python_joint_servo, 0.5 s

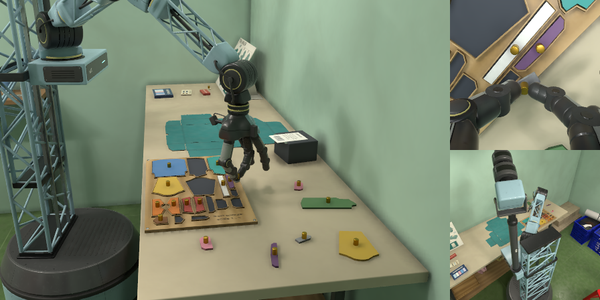R joints 50 64 18 67 -21 52 -74, 706 -546 59, 0 0 -100, 69 72 0, 7, tips 0 -17 175, 30 97 176, 0 13 177, -30 95 176. Torso joints 552. Base. Camera 649 -1738 582, 2 93 -36, 100 -2 0
arm.servo_j([0.867, 1.114, 0.317, 1.171, -0.365, 0.910, -1.296])
arm.gripper.move(0.007)
arm.move_thumb(0.000, -0.017, 0.175)
arm.move_index(0.030, 0.097, 0.176)
arm.move_middle(0.000, 0.013, 0.177)
arm.move_ring(-0.030, 0.095, 0.176)
torso.move(0.552)
base.move(0.000, 0.000, 0.000)

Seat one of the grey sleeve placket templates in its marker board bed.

arm.servo_j([0.918, 1.159, 0.366, 1.112, -0.428, 0.938, -1.574])
arm.gripper.move(0.000)
arm.move_thumb(0.000, -0.009, 0.172)
arm.move_middle(0.000, 0.000, 0.172)
arm.move_ring(-0.030, 0.094, 0.176)
